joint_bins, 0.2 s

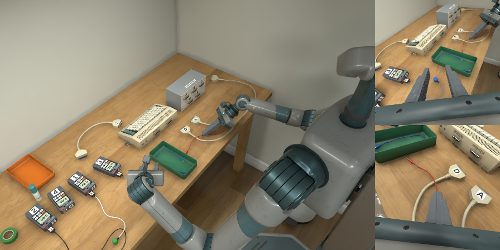R joints 30 24 -37 87 -120 58 -34, 677 -72 17, 34 63 -70, 88 -48 0, 0. L joints 11 16 29 119 61 -100 141, 569 345 192, 62 -54 -58, -66 -75 0, 41. Torso joints 777. Base. Camera -106 735 1181, 54 -47 -70, -66 -75 0

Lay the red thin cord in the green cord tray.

128 128 128 128 128 128 128 0 128 128 128 128 128 128 128 82 128 128 128 128
